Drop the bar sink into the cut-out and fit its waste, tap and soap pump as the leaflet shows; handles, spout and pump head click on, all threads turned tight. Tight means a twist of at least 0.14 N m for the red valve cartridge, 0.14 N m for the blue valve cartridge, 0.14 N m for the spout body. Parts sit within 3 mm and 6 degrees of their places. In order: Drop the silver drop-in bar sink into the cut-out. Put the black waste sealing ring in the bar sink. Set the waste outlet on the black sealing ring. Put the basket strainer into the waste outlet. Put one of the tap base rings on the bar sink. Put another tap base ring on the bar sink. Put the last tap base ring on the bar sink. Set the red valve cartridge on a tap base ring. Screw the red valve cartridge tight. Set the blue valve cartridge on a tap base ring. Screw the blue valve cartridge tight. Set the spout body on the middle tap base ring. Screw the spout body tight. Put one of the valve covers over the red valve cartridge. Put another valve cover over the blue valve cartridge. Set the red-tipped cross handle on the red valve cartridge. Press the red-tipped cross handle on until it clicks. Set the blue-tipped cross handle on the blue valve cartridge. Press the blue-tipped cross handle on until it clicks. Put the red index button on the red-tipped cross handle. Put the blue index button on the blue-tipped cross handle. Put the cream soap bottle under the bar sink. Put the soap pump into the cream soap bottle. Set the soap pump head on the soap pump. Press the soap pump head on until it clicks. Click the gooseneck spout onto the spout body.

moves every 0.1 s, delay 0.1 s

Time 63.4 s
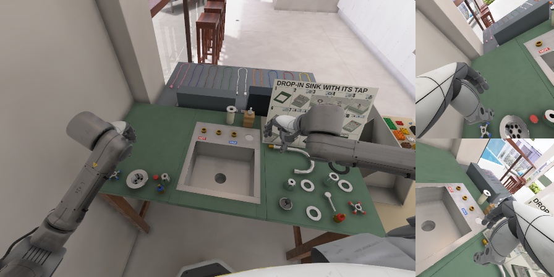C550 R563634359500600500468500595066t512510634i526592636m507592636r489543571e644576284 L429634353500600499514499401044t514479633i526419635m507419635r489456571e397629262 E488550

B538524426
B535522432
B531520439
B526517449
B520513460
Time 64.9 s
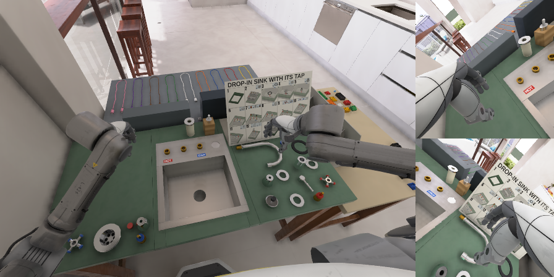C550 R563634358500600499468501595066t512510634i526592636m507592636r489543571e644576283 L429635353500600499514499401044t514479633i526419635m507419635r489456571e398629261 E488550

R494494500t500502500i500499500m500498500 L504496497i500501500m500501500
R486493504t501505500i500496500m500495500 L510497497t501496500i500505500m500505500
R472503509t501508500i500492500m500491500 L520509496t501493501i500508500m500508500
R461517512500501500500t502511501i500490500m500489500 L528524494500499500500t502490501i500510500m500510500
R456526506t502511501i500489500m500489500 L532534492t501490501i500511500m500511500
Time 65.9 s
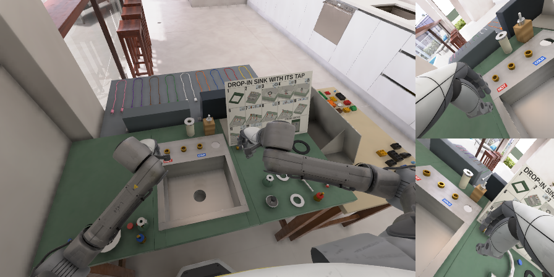C550 R536649355500600500470500595025t515530634i526571636m507570636r489543571e624605293 L451655348500600500516500401017t516466634i526433635m507433635r489456571e412638254 E488550

R483520450500501500500i500498499m500498499 L514531496t500493498i499503499m500503499r500500499e507505492
R484520450t500505498i499495498m500496498r500500499 L504521498t499507502i501497501m500497502r500500501e501502495
R485523452499501500500t500501500i500499500m500499500r500500501 L499510499t499504501e499500498
R487526458 L499503499
R492525472m500502501r500500501
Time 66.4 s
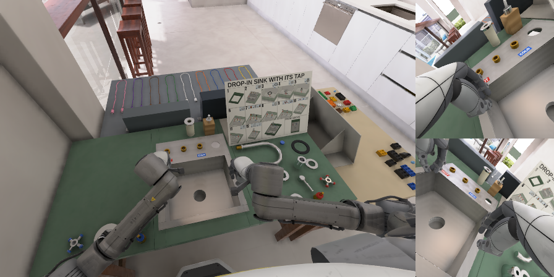C550 R527661330500600500473500596011t516537634i525564635m507564634r489543571e618619280 L457669347499600500516500401012t516463633i526435635m507435635r489457571e416641250 E488550

R496521486500500500500
R499512496
hold
hold
hold
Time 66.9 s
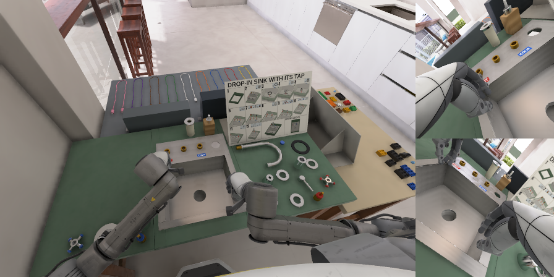C550 R525670323500600500473500596015t516535635i526565636m507566635r489543572e616624272 L458670347500600500516500401014t516465634i526434635m507434635r489457571e416641250 E488550

R500505499 L499504498
R500512498 L499510497500499500500
R500516497 L499515497
R500516497e500501497 L499516497
R502511498 L498511497
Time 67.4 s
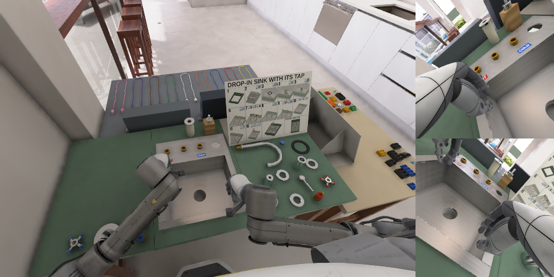C550 R525674322500600500473500596015t516535635i526565636m507566635r489543572e616625271 L457674347500600500517500401014t516465634i526434635m507434635r489457571e416642248 E488550

R504504500 L496505498
R504500501 L496501498
R502499501 L497500497
R501499501 L499499496
R501499501
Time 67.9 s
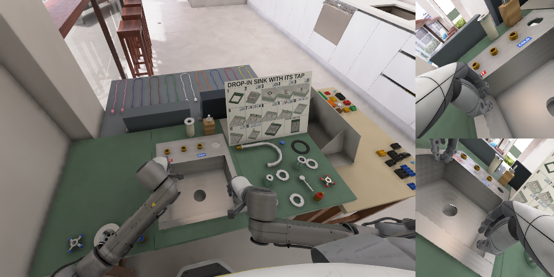C550 R527677323500600500473500596015t516535635i526565636m507566635r489543572e617624270 L456677346500600500517500401015t516465634i526434635m507434636r489457571e416642246 E488550

L499500497
L499500498
Lm500502499
hold
Lm500503499
R501499501
R502499501 L499499498
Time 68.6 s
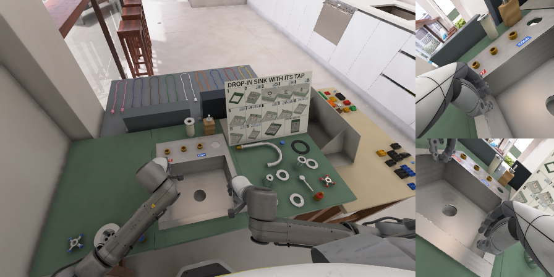C550 R527677323500600500473500596014t516535635i526565636m507565635r489543572e618624270 L456677345500600500517500401015t516465634i526434635m507434635r489457571e416642246 E488550

R502499501 L498499497
R503499501m500502501
R503499502 L498500497
R503499502 L498500497m499503498
Rm499502501
